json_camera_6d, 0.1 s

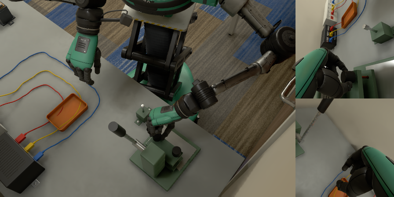R -156 -65 819, 4 49 87, -35 82 -45, 13, tips 15 27 124, 15 66 125, 6 43 75, -10 40 67, -21 39 60. L 30 117 911, -14 81 56, 97 23 -9, 10, tips 13 -28 124, 16 -64 125, 6 -43 68, -10 -40 61, -21 -40 54. Base. Camera 958, -4 -49 -87
{"right": {"position": [-0.156, -0.065, 0.819], "rotation": [0.936, 0.287, -0.205, -0.350, 0.824, -0.446], "gripper": 0.013, "thumb": [0.015, 0.027, 0.124], "index": [0.015, 0.066, 0.125], "middle": [0.006, 0.043, 0.075], "ring": [-0.010, 0.040, 0.067], "little": [-0.021, 0.039, 0.060]}, "left": {"position": [0.030, 0.117, 0.911], "rotation": [0.204, -0.533, 0.821, 0.968, 0.234, -0.089], "gripper": 0.010, "thumb": [0.013, -0.028, 0.124], "index": [0.016, -0.064, 0.125], "middle": [0.006, -0.043, 0.068], "ring": [-0.010, -0.040, 0.061], "little": [-0.021, -0.040, 0.054]}, "base": [0.000, 0.000, 0.000]}

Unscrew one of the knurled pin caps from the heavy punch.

{"right": {"position": [-0.156, -0.065, 0.819], "rotation": [0.936, 0.287, -0.205, -0.350, 0.823, -0.447], "gripper": 0.013, "thumb": [0.015, 0.027, 0.124], "index": [0.015, 0.066, 0.125], "middle": [0.006, 0.043, 0.075], "ring": [-0.010, 0.040, 0.067], "little": [-0.021, 0.039, 0.060]}, "left": {"position": [0.029, 0.116, 0.912], "rotation": [-0.131, -0.535, 0.835, 0.991, -0.087, 0.100], "gripper": 0.000, "thumb": [0.018, -0.046, 0.118], "index": [0.019, -0.045, 0.118], "middle": [0.006, -0.043, 0.066], "ring": [-0.010, -0.041, 0.058], "little": [-0.021, -0.040, 0.053]}, "base": [0.000, 0.000, 0.000]}
